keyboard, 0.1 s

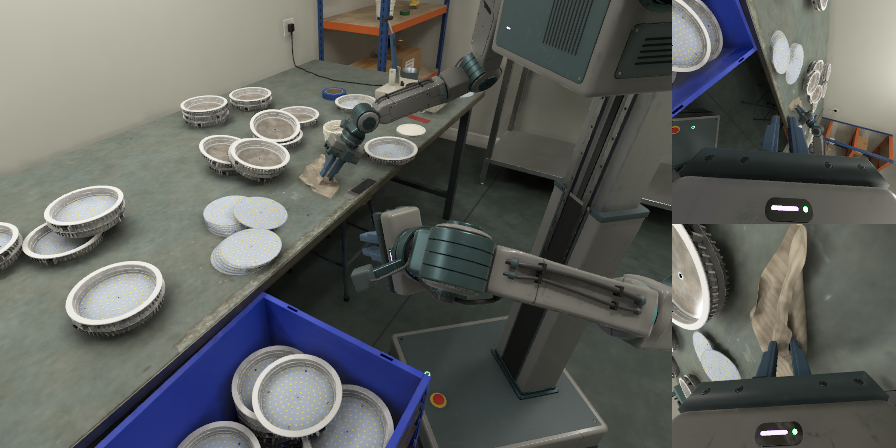R -31 635 1129, -54 83 -11, 78 55 31, 18. L 51 409 504, -39 51 77, -20 -86 47, 12. Camera 1412, 0 59 81, 100 1 0

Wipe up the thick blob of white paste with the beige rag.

R> x4
